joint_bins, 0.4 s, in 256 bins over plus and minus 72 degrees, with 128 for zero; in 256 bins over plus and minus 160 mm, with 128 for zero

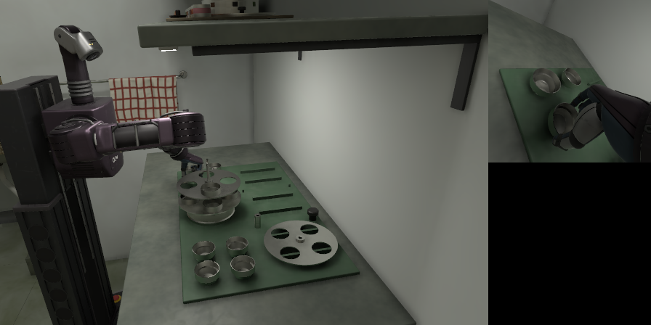R joints 98 7 -112 130 43 -72 100, 342 110 889, 0 -1 -100, 80 59 0, 34, tips 13 7 105, 12 70 105, 6 36 56, -8 34 51, -18 33 46. Torso joints 622. Base. Camera 499 -1017 1424, 3 92 -39, 100 -4 -3

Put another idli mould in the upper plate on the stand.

132 129 130 129 133 130 127 59 128 128 128 128 128 128 128 129 126 127 129 126 128 129 126 127 128 128 128
